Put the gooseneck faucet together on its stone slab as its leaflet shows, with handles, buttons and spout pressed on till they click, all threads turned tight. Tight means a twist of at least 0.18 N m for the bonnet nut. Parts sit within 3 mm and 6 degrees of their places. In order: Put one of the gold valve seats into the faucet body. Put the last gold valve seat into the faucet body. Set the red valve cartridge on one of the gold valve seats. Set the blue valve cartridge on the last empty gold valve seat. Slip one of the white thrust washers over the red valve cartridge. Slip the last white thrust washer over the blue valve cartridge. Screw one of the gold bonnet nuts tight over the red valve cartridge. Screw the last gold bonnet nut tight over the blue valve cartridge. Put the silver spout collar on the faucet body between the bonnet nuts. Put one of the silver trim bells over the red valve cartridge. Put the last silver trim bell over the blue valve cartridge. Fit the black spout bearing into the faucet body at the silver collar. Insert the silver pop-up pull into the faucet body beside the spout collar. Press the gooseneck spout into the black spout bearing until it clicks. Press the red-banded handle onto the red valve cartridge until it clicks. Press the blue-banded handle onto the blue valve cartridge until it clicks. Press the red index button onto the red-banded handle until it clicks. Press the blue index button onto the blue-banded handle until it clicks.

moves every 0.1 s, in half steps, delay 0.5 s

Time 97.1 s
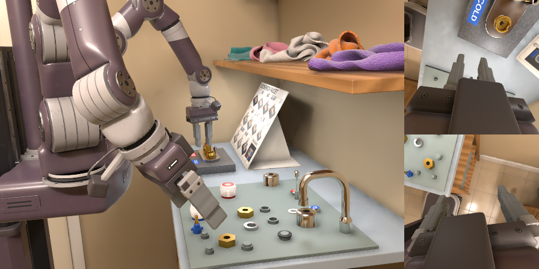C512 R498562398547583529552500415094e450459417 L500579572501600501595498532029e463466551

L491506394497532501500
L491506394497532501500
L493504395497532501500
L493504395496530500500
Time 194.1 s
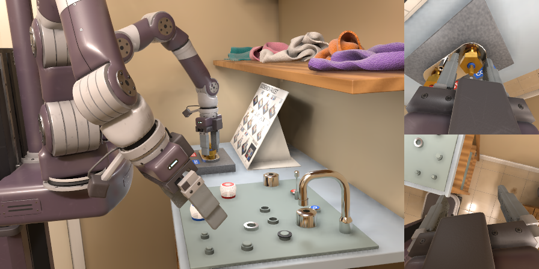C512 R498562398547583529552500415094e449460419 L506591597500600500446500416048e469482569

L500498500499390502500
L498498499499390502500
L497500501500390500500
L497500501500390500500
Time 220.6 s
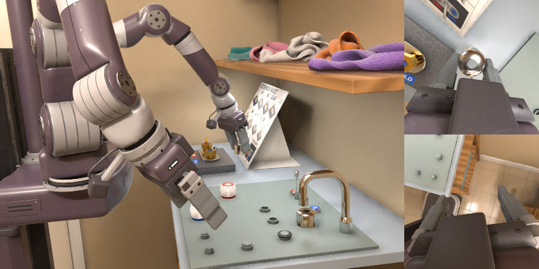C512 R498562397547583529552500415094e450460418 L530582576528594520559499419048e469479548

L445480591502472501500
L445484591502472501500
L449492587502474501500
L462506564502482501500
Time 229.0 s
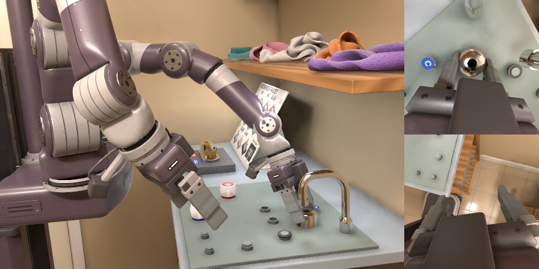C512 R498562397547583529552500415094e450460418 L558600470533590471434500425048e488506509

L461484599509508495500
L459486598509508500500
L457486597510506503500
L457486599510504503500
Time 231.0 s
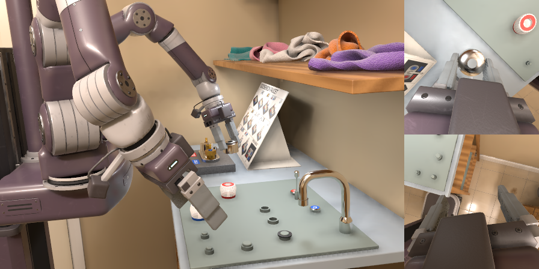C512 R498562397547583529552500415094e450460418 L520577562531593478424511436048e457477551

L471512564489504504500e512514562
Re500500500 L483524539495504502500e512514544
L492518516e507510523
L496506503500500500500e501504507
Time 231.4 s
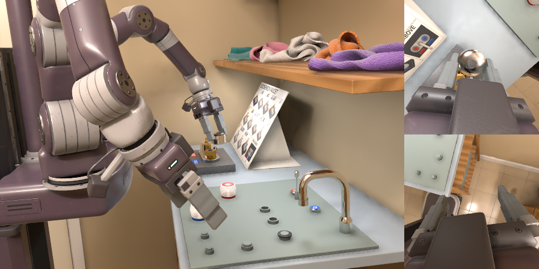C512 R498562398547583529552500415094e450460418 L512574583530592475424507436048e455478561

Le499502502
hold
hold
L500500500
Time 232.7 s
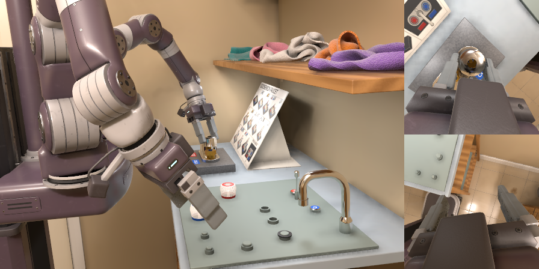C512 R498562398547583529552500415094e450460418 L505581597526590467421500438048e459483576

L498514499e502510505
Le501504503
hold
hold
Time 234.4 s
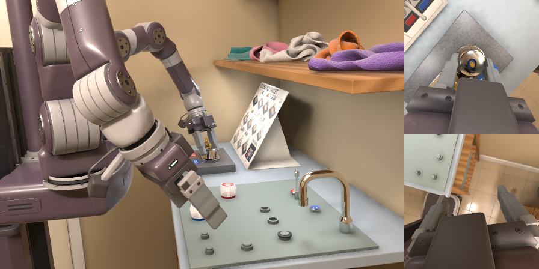C512 R498562398547583529552500415094e449460419 L505591597526591467421500438049e461489579

L503448479500496504500
L511458445502492510500
L518476417503492512488
L522490404505494513500
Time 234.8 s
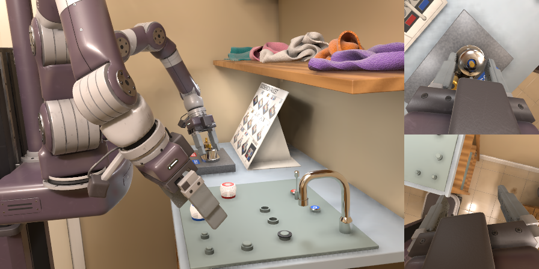C512 R498562398547583529552500415094e449460419 L505591597526591467421500438056e461489579

L522498400505496513500
L521502401506496512500
L523506402504496511500
L523506402505498509500
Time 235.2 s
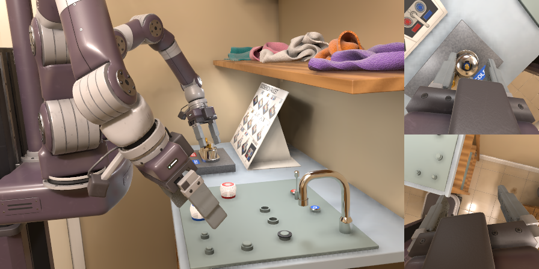C512 R498562398547583529552500415094e449460419 L507582592524592468423498436056e460482573

L524504400506498505500
L524504400506498505500
L523506402507498503500
L525506403506498501500
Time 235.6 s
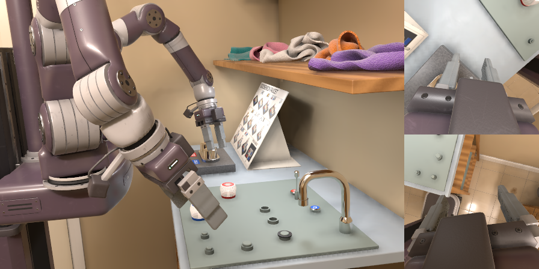C512 R498562398547583529552500415094e449460419 L512582568516595474427493432044e464476557

L526504401504496500500
L526504401504494500500
L526506401504494497500
L527506402503494495500
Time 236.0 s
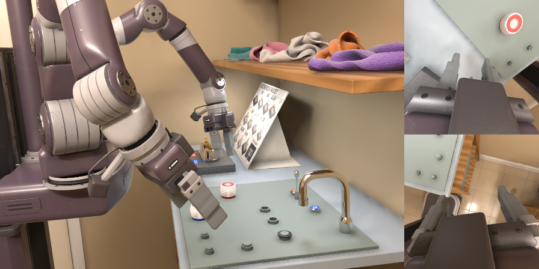C512 R498562398547583529552500415094e449460419 L518583546511597480429493430044e468475545

L528504400503492495500
L528504400502490496500
L528504400500488496500
L527504402499488493500
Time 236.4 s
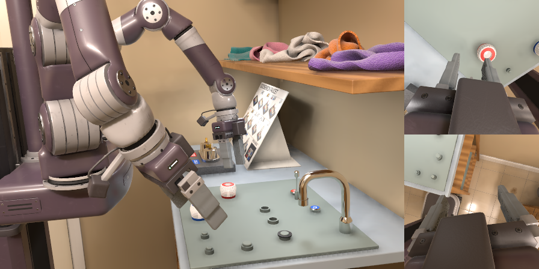C512 R498562397547583529552500415094e449460419 L523584527511598484431496428044e471476536

L527504402497486492500
L526506399495484491500
L526506399495482491500
L529504399494480490500
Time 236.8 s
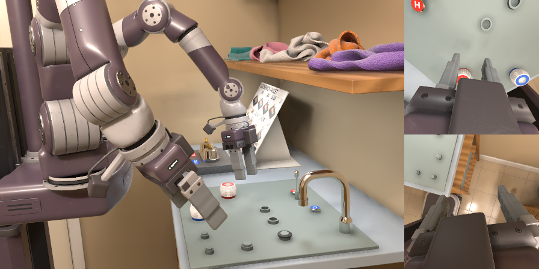C512 R498562397547583529552500415094e449460419 L530586502515598489436501423044e476479520

L530508401492480489500
L529512403491480491500
L524516418493482492500
L517522442493484492500
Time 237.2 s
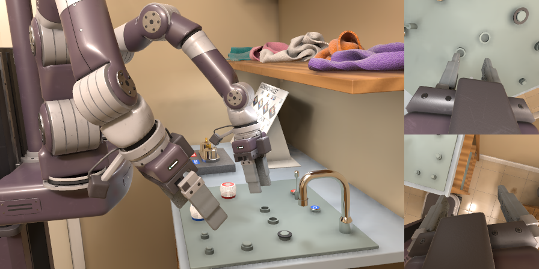C512 R498562397547583529552500415094e449460419 L535587483520597490444503417044e477484511

L509518467494490495500
L503508488496496498500
L501500498
hold
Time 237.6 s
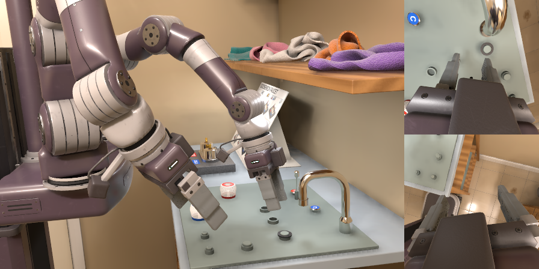C512 R498562397547583529552500415094e449460419 L542589459529595489459502409044e480495496

hold
hold
hold
L497500505
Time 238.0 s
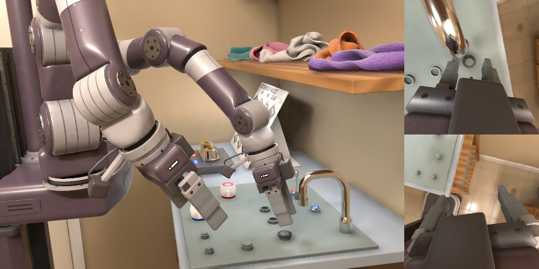C512 R498562397547583529552500415094e449460419 L544592452532594488465500406044e480498494

hold
hold
hold
L499520502
L498540504
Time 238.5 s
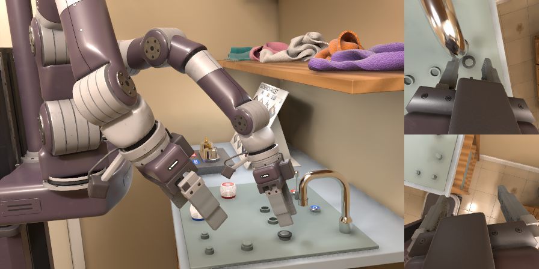C512 R498562397547583529552500415094e449460419 L544592452532594488465500406044e481498494

L498540504
L499524502
L499510502
L496502503
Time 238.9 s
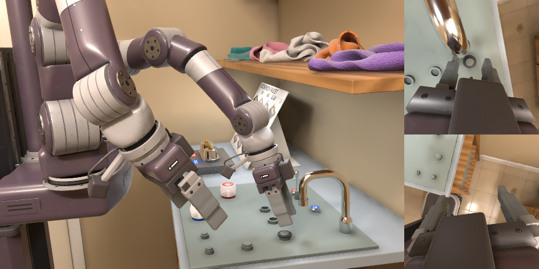C512 R498562397547583529552500415094e449460419 L544593453532594488465500406044e481498494

hold
hold
L500498500500500500473
hold
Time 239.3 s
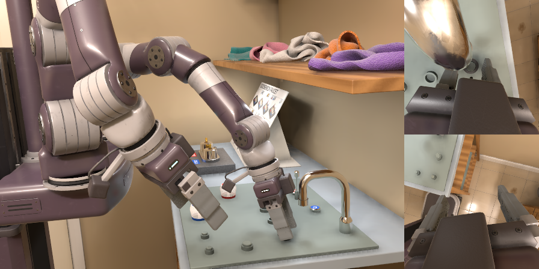C512 R498562397547583529552500415094e449460419 L544600453532594488465500406044e482503493

hold
L496498503
hold
hold
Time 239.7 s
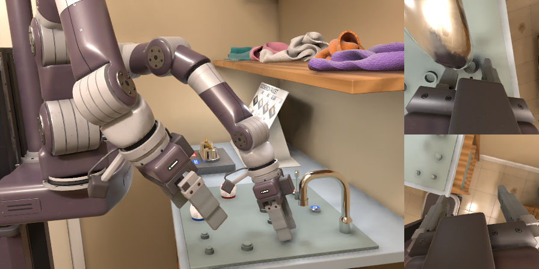C512 R498562397547583529552500415094e449460419 L544601453532594488465500406044e482504493

hold
L498472504
L497448512
L485446548500502500500
L475462588501504503500
L472474604503504504500
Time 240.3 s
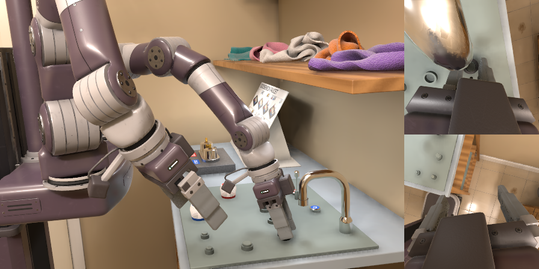C512 R498562397547583529552500415094e449460419 L544601453532594488465500406030e482504493

L474482605503500504500
L473486602503498504500
L474488601503498504500
L474488603503496504500
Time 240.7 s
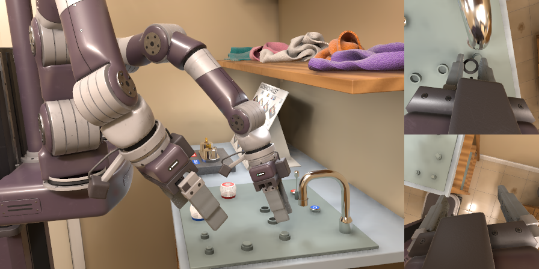C512 R498562397547583529552500415094e449460419 L543592460532594487464500407030e480496497

L474488605504494502500
L472486604502494501500
L472486604501492503500
L474488603501490503500
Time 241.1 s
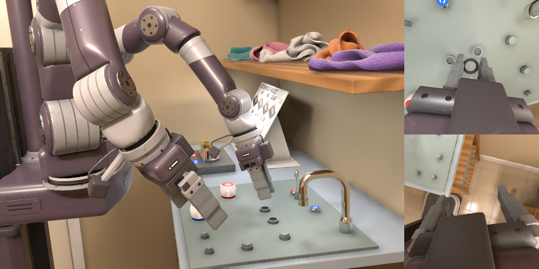C512 R498562397547583529552500415094e449460419 L537588482530595488463500407030e477485509

L474488605501490503500
L474488605502488501500
L474488605502486501500
L474488605502486501500
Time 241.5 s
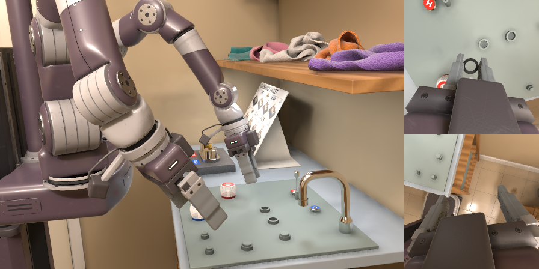C512 R498562397547583529552500415094e449460419 L531585504529595490467500406030e473478521

L472490604502486501500
L474490605502484501500
L474488605500482500500
L474488605500482500500
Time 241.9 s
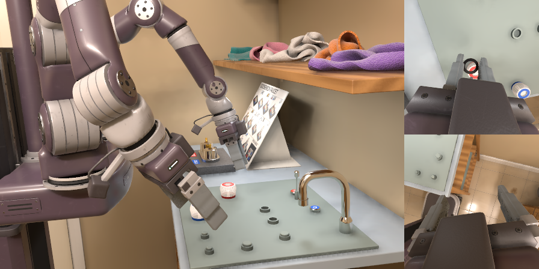C512 R498562397547583529552500415094e449460419 L526583527529595492475500403030e468474532

L474488603502484501500
L474488603502484501500
L476488604503484499500
L476490604503484499500
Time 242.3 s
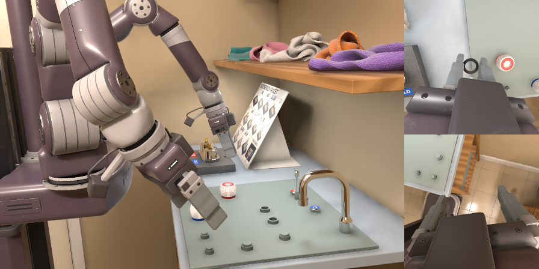C512 R498562397547583529552500415094e449460419 L521580549530595495486500401030e462472541

L474490605501486498500
L474490605501486498500
L474494603503488499500
L475508601503490499500
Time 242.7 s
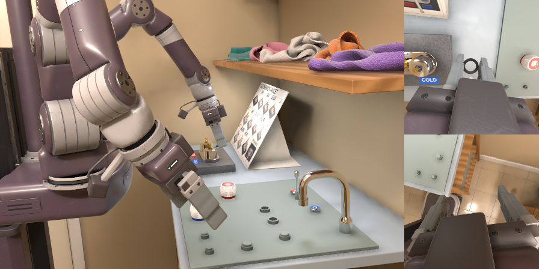C512 R498562398547583529552500415094e449460419 L515577571531595499498499400030e457471550

L478522592504492497500
L486534562
L491540531503500499500
L497526510
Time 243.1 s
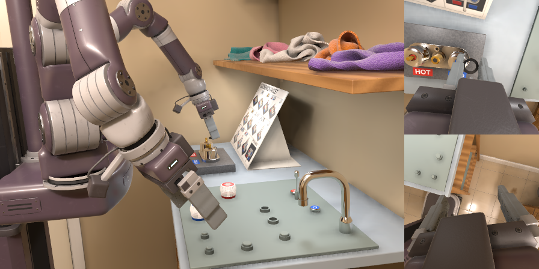C512 R498562398547583529552500415094e449460419 L510575594532595502508499400030e455472558

L499508502
hold
L498498499
hold
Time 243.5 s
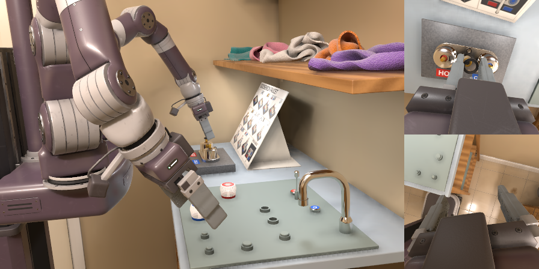C512 R498562398547583529552500415094e449460419 L506581610533594504512500401030e455477568

hold
hold
L499498497
hold
hold
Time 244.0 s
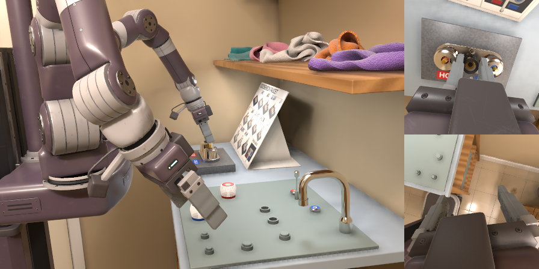C512 R498562398547583529552500415094e449460419 L506583610533594505512501401030e456480570

hold
L500502500
L501506503
L501512503
L500516500
L498518499
L498520499
